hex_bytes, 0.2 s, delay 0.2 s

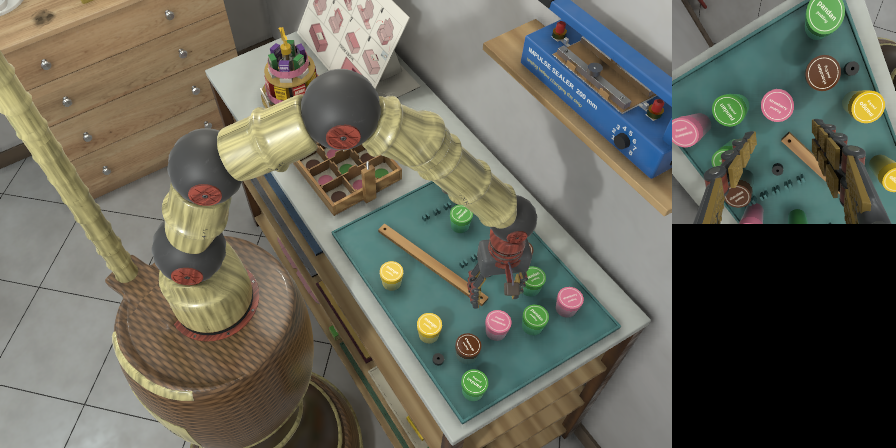R 232 1245 674, 1 100 1, -100 1 -6, 72. Base. Camera 2199, -7 82 57, 100 8 0

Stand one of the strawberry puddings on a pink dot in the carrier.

83D7E288D800800800749800800800
